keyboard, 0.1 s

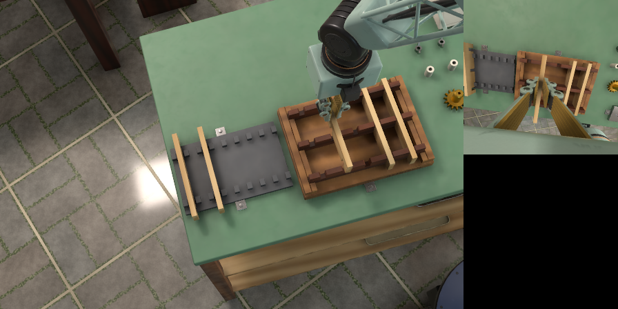R 129 1237 545, -2 100 0, 97 2 26, 11. Camera 2228, -7 94 34, 100 7 0

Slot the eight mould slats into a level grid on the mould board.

> d15 f5 w3 x11
